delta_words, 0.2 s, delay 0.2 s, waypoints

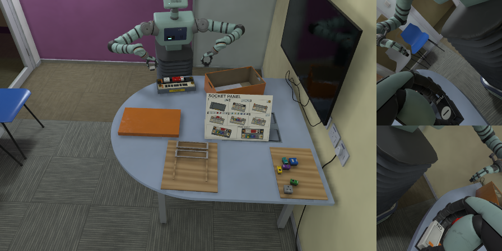R -263 1287 2047, 0 100 0, 94 0 33, 38, tips 12 13 104, 20 63 105, 5 63 105. L 170 1287 2119, 0 100 0, 100 0 -1, 38, tips 14 -14 104, 20 -65 105, 5 -64 105. Base. Camera 1419, 1 68 73, 100 -2 0

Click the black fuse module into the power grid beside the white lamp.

R left 2 down 1 near 1 cw 1 close 15t503537486i498480495m500481493 L left 1 near 1 tipaway 0 close 15t502463486i498520495m500520493 B499510497
